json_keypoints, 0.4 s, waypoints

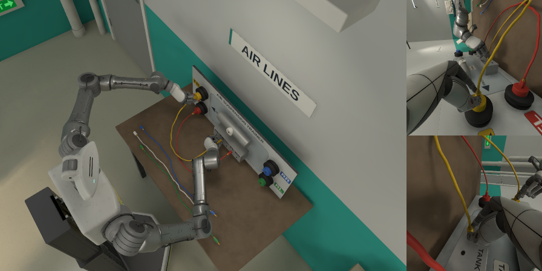R 759 40 869, 82 8 -57, -10 100 0, 5, tips 16 36 134, 17 64 137, 7 49 68, -11 46 60. L 760 284 1023, 81 -14 -57, 18 98 1, 4, tips 16 -37 133, 17 -65 136, 7 -49 68, -11 -47 60. Base. Camera 131 -603 2493, 31 39 -87, 80 -61 1
{"right": {"points": [661.3, 30.3, 937.7, 760.7, 27.7, 869.4, 758.3, 52.3, 869.4], "thumb": [16.1, 35.8, 134.2], "index": [17.0, 64.2, 137.5], "middle": [6.6, 49.3, 67.5], "ring": [-10.9, 46.5, 59.9]}, "left": {"points": [662.4, 300.9, 1091.8, 761.7, 295.7, 1023.5, 757.4, 271.9, 1023.3], "thumb": [16.4, -37.0, 133.3], "index": [16.7, -65.5, 136.5], "middle": [6.9, -49.3, 68.0], "ring": [-11.2, -47.2, 60.2]}, "base": [0.0, 0.0, 0.000]}

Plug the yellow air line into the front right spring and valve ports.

{"right": {"points": [647.3, 17.2, 965.8, 743.6, 2.3, 893.7, 742.4, 37.1, 893.4], "thumb": [15.0, 27.3, 134.3], "index": [16.3, 73.2, 135.7], "middle": [6.6, 46.2, 74.7], "ring": [-10.9, 43.8, 67.8]}, "left": {"points": [646.5, 302.5, 1117.0, 743.2, 316.4, 1044.9, 741.1, 279.4, 1044.4], "thumb": [14.4, -26.3, 133.8], "index": [15.8, -75.6, 135.8], "middle": [6.9, -47.3, 73.2], "ring": [-11.1, -45.9, 66.0]}, "base": [0.1, 0.0, 0.000]}
